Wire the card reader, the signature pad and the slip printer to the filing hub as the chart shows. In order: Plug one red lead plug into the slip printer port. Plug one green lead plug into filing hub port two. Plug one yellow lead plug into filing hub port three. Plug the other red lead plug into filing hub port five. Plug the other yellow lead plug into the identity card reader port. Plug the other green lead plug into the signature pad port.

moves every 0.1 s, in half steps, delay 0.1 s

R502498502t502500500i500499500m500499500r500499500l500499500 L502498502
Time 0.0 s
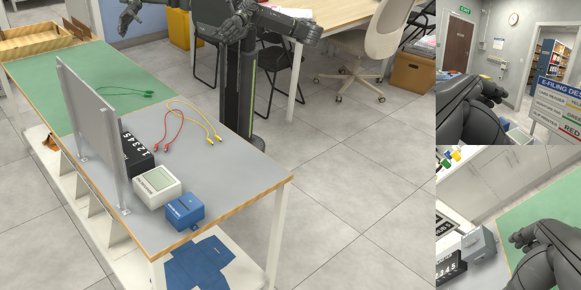C536 R409646660536542417411543484081t513490603i518589604m503590605r489590602l476588586e388641767 L504630595421546460473532591080t513510603i518411604m503411605r489410602l476412586e601647643

Rt500514501i500498500m500487500r500491501l500490505
Rt499522502i500496501m500485501r499483503l498487506
Rt499536501i500493501m500487500r498483502l496485506
Rt499529500i500492501r498483500l497484504
Rt500522499r499483499l499484503
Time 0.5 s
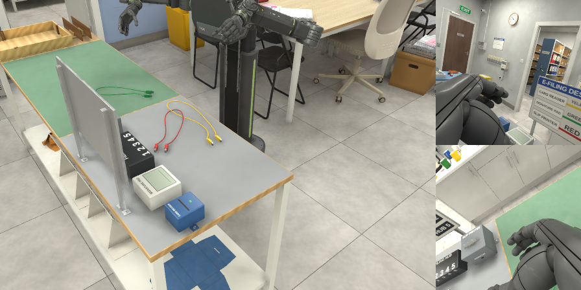C536 R409646660536543417411543484049t512517606i518583605m503575606r488573605l473573592e388641767 L504630595421546460473531591080t513510603i518411604m503411605r489410602l476412586e601647643

Ri500494500r501483497l502485501
Ri500494500r502484496l504486500
Rr502485495l505486498
Rr502485493l505487497
Rr502486492l505487496
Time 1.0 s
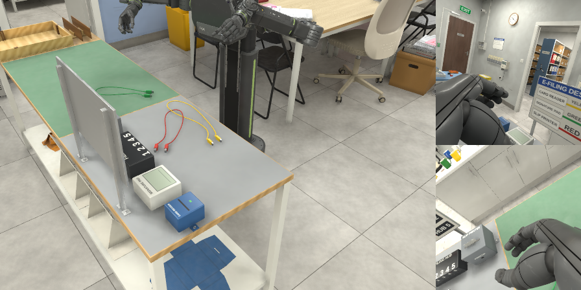C536 R409646660536543417411543484028t512533605i518574606m503574605r489547599l477549593e388641767 L504630595421546460473531591080t513510603i518411604m503411605r489410602l476412586e601647643

Rr502487491l505487495
Rr502488490l505488494
Rr501489490l505489493
Rr501490489l503493494
Rr501491488l503496495
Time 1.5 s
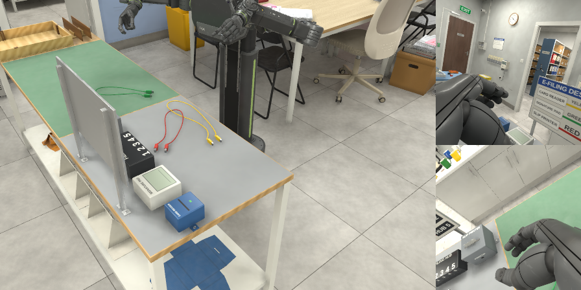C536 R409646660536543417411543484028t512533605i518573606m503574605r492527585l484530585e388641767 L504630595421546460473531591080t513510603i518411604m503411605r489410602l476412586e601647643

Rr501493489l502497496
R501498504r501496491l503498496
Rr500499493l503498496
Rr500500494l503499496
Rr500501495l502499496
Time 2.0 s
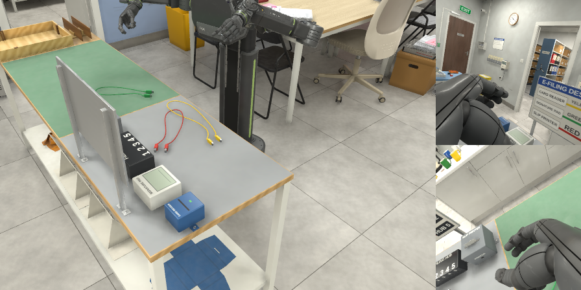C536 R409646660536543417411543484028t512533605i518573606m503574605r493520570l485525578e388641767 L504630595421546460473531591080t513510603i518411604m503411605r489410602l476412586e601647643

Rr500501495l502499496
Rr500501495l502499496
Rr500501495l502500496
Rr500502495l502500496
Rr499502496l502500496 B500503499
Rr499502496l502500495 B501509498
Rr499502496l502500495 B502515497
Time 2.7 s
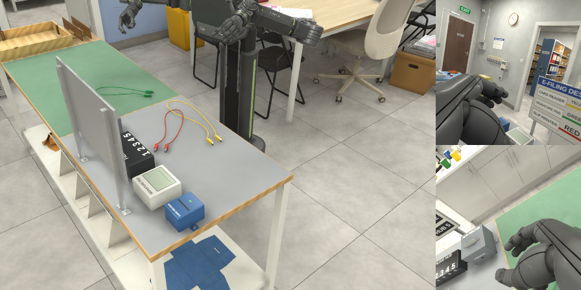C536 R409646660536542417411543484028t512533605i518573606m503574605r493523559l485523569e389641767 L504630595421546460473532591080t513510603i518411604m503411605r489410602l476412586e602647642

Rr500503496l502500495 B504521497
Rr500503497l501500495 B504527496
Rr499503497l501501495 B505533494
Rr499503497l501501496 L504500501 B506538493
Rr499503497l501501496 B507543493
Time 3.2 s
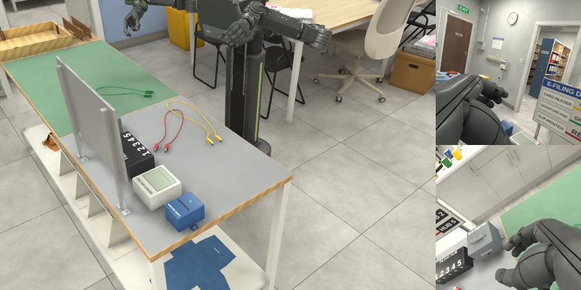C536 R417646651534542416411543485028t512533605i518573606m503574605r492527553l485523561e397641759 L510630585420546462474532591080t513510603i518411604m503411605r489410602l476412586e608647632

Rr500503497l501501496 B507548492
Rr500503498l501501496 B508553491
Rl501501496 B509557490
Rl500502496 B509560490
Rl500502496 B509563489
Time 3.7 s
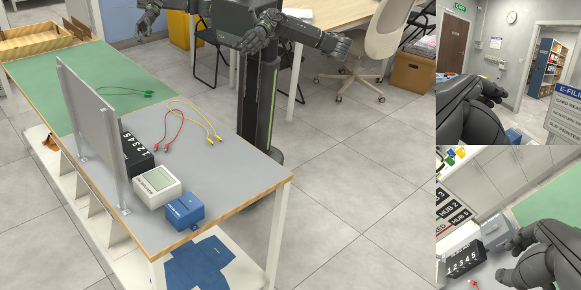C536 R432646634532542415410543488028t512533605i518573606m503574605r492532549l485524556e415641743 L524630564419546464477532592080t513510603i518411604m503411605r489410602l476412586e622647609

Rl500502497 B510565488
R502498502l500502497 B511567488
Rl500502497 B511569488
Rl500502497 B511571488
Rl500502497 B511572488
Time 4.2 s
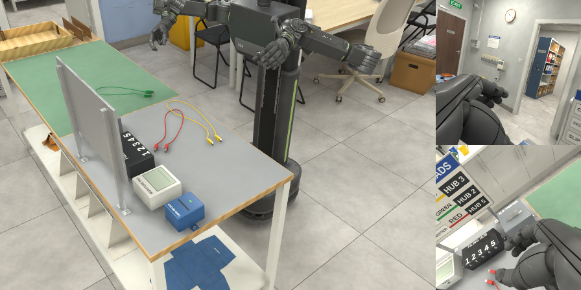C536 R451646610528542414410543492028t512533605i518573606m503574605r492532549l484528550e438641721 L539630536417546468481531593080t513510603i518411604m503411605r489410602l476412586e639647578

Rl500502497 B511571488
Rl499503497 B511571488
B511570488
B511568488
B510566488
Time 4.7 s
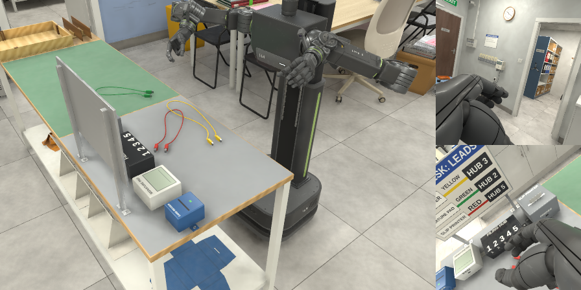C536 R470646584524543413410543496028t512533605i518573606m503574605r492532549l482531546e462641695 L555630506416546472486531594080t513510603i518411604m503411605r489410602l476412586e657647543

B510564489
B509561489
B509557490
B508553491
B508549492
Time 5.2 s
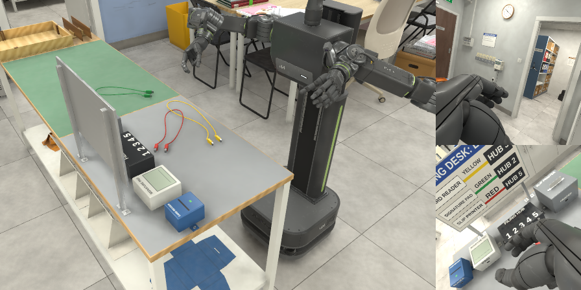C536 R486646561520543412410543500028t512533605i518573606m503574605r492532549l482531546e483641672 L567631480415546475489531594080t513510603i518411604m503411605r489410602l476412586e670647512

B507544492
B506539493
B505534494
B504529495
B503523496
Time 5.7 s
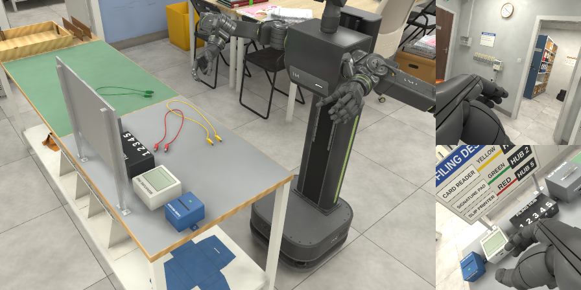C536 R495646545518543411410543502028t512533605i518573606m503574605r492532549l482531546e496641655 L575631462414546477492531595080t513510603i518411604m503411605r489410602l476412586e679647490

B502517497
B502510498
B501504499
hold
hold
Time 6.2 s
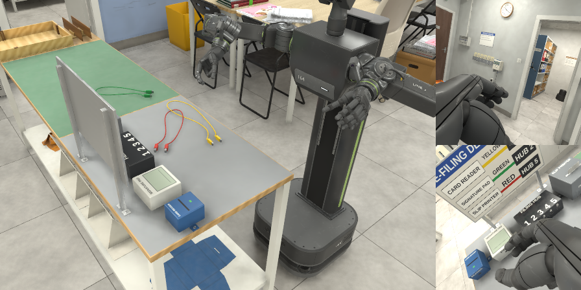C536 R498646541517543411410543503028t512533605i518573606m503574605r492532549l482531546e500641650 L577631457414546478493531595080t513510603i518411604m503411605r489410602l476412586e682647483

hold
hold
hold
hold
hold
R489514504505500505500
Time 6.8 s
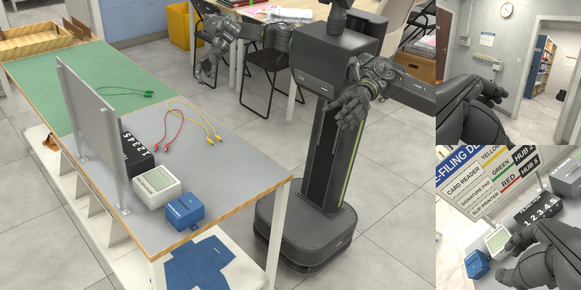C536 R498646541517543411410543503028t512533605i518573606m503574605r492532549l482531546e500641650 L576631457414546478493531595080t513510603i518411604m503411605r489410602l476412586e682647483

R475534506511500508500
R456558509520502515500
R443578513525502520500
R433590515531502523500
R428598516532504526500
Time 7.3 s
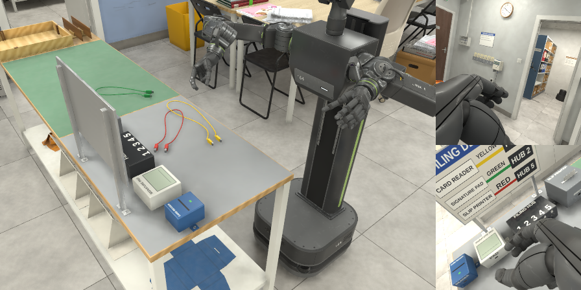C536 R491654542514552415407536507028t512533605i518573606m503573605r492532549l482531546e500643650 L576630457414546478493531595080t513510603i518411604m503411605r489410602l476412586e682647483

R426602516534504526500e496518489
R426602516534504528500
R426604516534504526500
R427604514534504526500
R425604514534504528500
